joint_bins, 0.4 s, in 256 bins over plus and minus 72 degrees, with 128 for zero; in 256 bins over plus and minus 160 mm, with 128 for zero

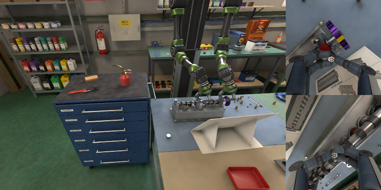R joints -13 7 77 26 -52 137, 537 -80 155, -1 -1 -100, -70 -71 1, 4, tips 0 -12 128, 12 7 130, -12 11 131. L joints -22 10 73 -39 -70 -103, 539 107 156, 0 0 -100, 71 71 0, 4, tips 0 10 130, 12 -14 131, -12 -8 131. Torso joints 841. Base. Camera 1364 -581 802, -83 4 -56, 6 100 -2

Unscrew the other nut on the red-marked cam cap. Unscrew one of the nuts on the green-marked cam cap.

132 143 109 143 77 50 0 128 130 126 128 126 127 128 126 127 130 145 104 140 82 198 0 128 123 125 128 132 126 128 132 126 128 128 128 128
